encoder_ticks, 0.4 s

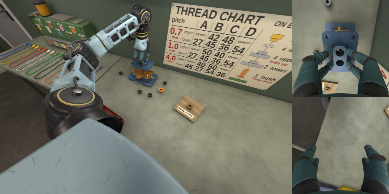R joints 168 50 -147 116 -47 87 172, 376 -248 270, -2 0 -100, 66 75 -1, 112, tips 19 -66 131, 19 66 131, -19 66 131, -19 -66 131. L joints 60 70 -43 84 -102 107 25, 473 477 135, 0 0 -100, 95 30 0, 27, tips 18 21 130, 19 -23 131, -19 -22 131, -19 21 131. Torso joints 682. Base. Head 47 52. Camera 105 57 515, 41 44 -80, 73 -68 0
3962,2615,380,3369,1514,3035,4005,112,19,-66,131,19,66,131,-19,66,131,-19,-66,131,2732,2849,1558,3006,886,3263,2338,27,18,21,130,19,-23,131,-19,-22,131,-19,21,131,682,0,0,2048,2580,2645

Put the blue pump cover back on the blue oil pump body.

3963,2617,378,3371,1513,3035,4005,112,19,-66,131,19,66,131,-19,66,131,-19,-66,131,2719,2852,1555,3011,887,3248,2340,12,18,-2,120,19,15,109,-19,16,110,-19,-17,110,683,0,0,2048,2580,2645
